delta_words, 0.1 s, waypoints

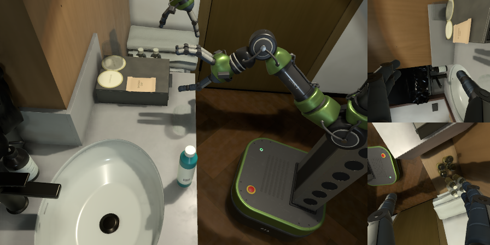R 38 639 938, 0 100 0, -93 0 37, 126, tips 0 -75 146, 12 74 147, -12 74 147. L 42 553 606, -99 12 -2, 12 98 -18, 113, tips 0 66 145, 12 -64 147, -12 -64 147. Camera 764, 7 80 60, 100 -8 0

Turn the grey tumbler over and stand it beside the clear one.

R right 0 tipaway 0 L left 70 away 60 tipaway 43 ccw 2 tipright 5 open 1t500500500i500501500m500500500
